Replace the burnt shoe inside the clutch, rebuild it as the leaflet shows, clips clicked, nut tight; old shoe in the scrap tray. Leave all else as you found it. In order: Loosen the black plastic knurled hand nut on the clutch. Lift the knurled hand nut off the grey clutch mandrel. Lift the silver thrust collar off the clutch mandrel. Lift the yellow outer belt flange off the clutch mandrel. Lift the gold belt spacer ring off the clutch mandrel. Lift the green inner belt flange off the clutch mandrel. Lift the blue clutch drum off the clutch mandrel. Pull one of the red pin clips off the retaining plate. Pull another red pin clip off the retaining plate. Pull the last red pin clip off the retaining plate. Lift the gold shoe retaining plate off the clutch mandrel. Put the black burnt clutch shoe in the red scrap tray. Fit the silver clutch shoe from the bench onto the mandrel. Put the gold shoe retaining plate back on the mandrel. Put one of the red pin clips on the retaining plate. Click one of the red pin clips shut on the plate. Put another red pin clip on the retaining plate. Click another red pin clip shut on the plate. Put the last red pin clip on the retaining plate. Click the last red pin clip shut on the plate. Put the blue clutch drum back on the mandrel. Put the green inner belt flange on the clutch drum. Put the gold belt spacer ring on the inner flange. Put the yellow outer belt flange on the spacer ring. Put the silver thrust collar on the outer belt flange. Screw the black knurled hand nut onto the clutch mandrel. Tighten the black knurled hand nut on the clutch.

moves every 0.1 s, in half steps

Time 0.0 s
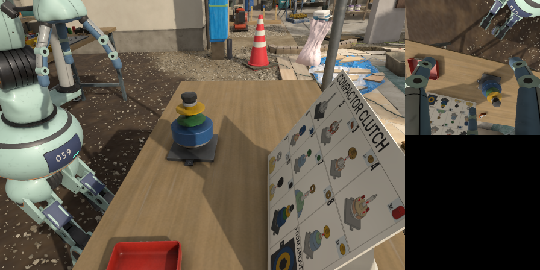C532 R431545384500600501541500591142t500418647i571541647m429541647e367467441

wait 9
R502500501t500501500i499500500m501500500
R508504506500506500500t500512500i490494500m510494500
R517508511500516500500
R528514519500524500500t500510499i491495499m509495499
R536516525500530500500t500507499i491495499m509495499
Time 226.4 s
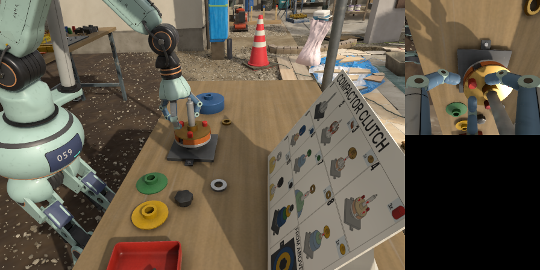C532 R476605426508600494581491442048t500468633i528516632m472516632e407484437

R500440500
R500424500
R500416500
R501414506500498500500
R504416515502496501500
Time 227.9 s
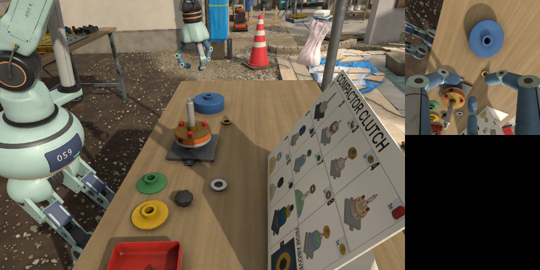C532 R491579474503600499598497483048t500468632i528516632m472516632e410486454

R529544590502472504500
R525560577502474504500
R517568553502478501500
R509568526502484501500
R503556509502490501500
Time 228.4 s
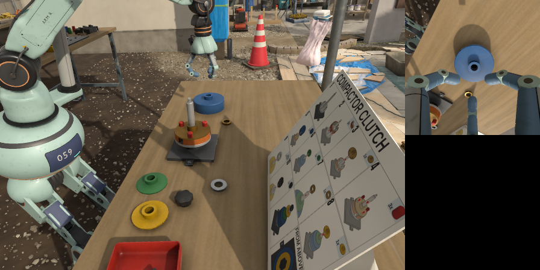C532 R496594492500600500600500505048t500468632i528516632m472516632e421497463

R501540503500494500500
R500524500
hold
hold
hold
hold
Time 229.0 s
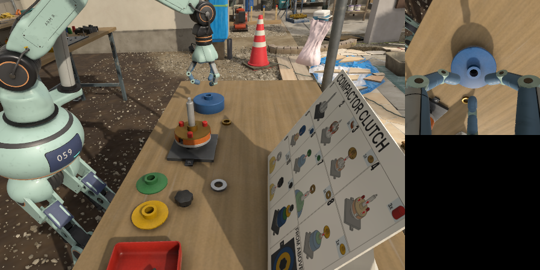C532 R496600492500600500600500507048t500468632i528516632m472516632e423500464

R503512499
R503524499
R506538499
R506548499
R503550499
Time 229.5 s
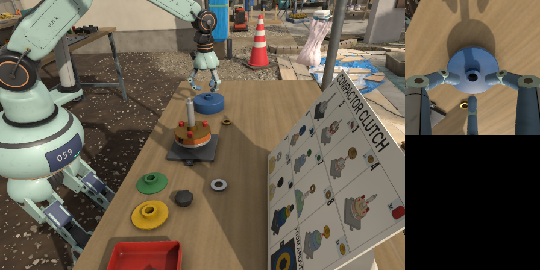C532 R497608492500600500600500507048t500468632i528516632m472516632e426503465

R500542500
R500532500
R500522500
R500512500
hold
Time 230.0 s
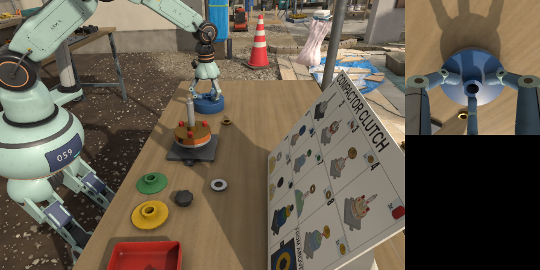C532 R497615492500600500600500507048t500468632i528516632m472516632e428507465

hold
hold
Rt500511500i490494500m510494500
hold
Rt500507500i491495500m509495500
Rt500499500i499500500m501500500
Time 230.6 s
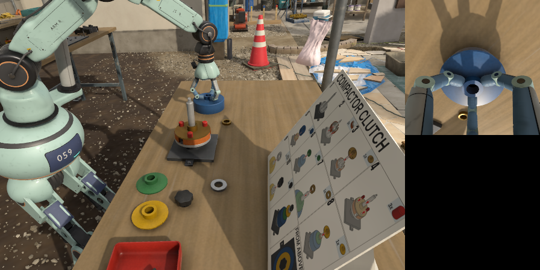C532 R497615492500600500600500507033t500476633i521512634m479512634e428507465

Rt500504497i493496495m507496495
Rt500510494i487492491m513493491
Rt500514492i482490487m518490487
Ri483490488
R500490500m517491489
R500478500
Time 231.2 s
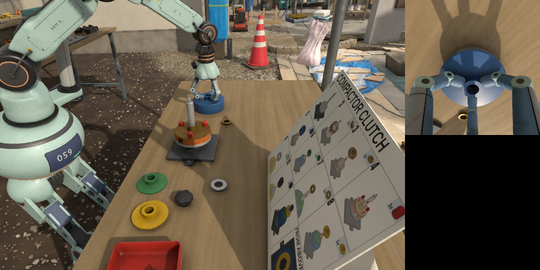C532 R497616492499600500600501507030t500477632i520512632m480511632e428507465

R500458500501500498500t500512493
R500438500501502498500
R498414499500504500500
R498400499500504500500
R497396493500506500500
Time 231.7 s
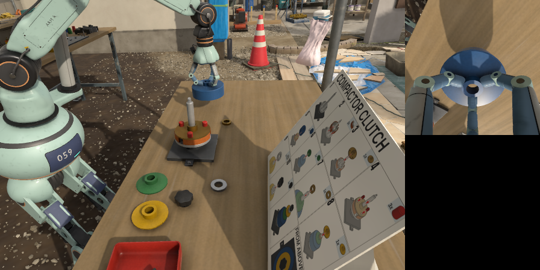C532 R497598492500600500600500505030t500477632i520511632m480511632e423499464

R497394483500506500500
R494398467500508500500
R490408450500510500500
R487422431500510500500
R484438417500510500500
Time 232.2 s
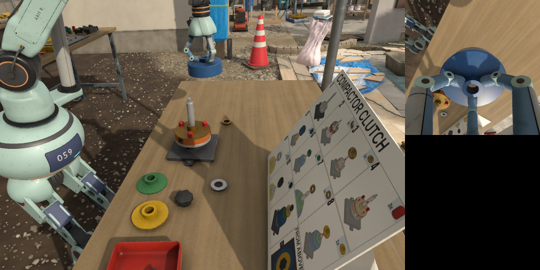C532 R496574481500600500600500497030t500477632i521511632m480511632e414489457

R482454408500510500500
R480466404499508502500
R481474400499508502500
R481482400500510500500m516490489
R479488399500510500500
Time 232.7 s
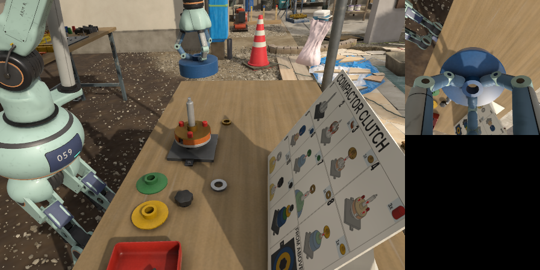C532 R491566455500600501599500489030t500477632i521511632m480511632e406483446

R480492397497508501500
R482494398497508501500
R481496400500508500500
R480506404500508500500
R484524417497506501500
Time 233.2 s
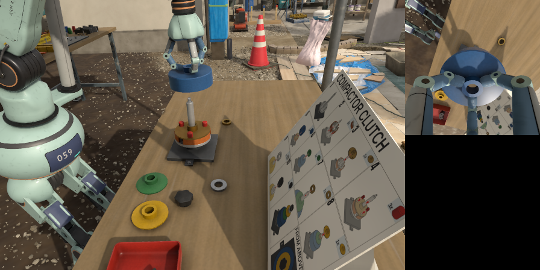C532 R485567427500600501598500481030t500477632i520511632m480511632e402481438

R489546442497504501500
R495564475
R499562497
R501550503
R501536503
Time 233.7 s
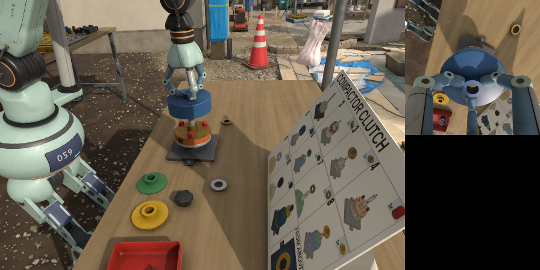C532 R484582420500600500598500479030t500477632i520511632m480511632e406484435

R500524500
R497512501
R499502502
hold
R500494500
